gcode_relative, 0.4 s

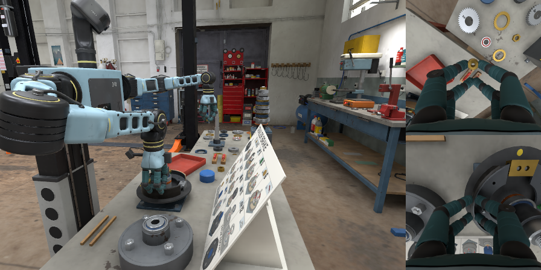R 342 -152 920, 0 0 -100, 0 100 0, 0, tips 19 -7 130, 19 8 130, -19 9 130, -19 -7 130. L 434 449 1040, 0 0 -100, 81 58 0, 13, tips 19 14 131, 19 -15 131, -19 -5 130, -19 5 130. Base. Camera 584 -749 1258, -15 96 -25, 99 15 -1

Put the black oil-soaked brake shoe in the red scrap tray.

T1 G91 G1 X0.3 Y0.6 Z43.5
T2 G91 G1 X-0.7 Y0.2 Z-0.1 A0.0 B0.0 C0.0 S0.0
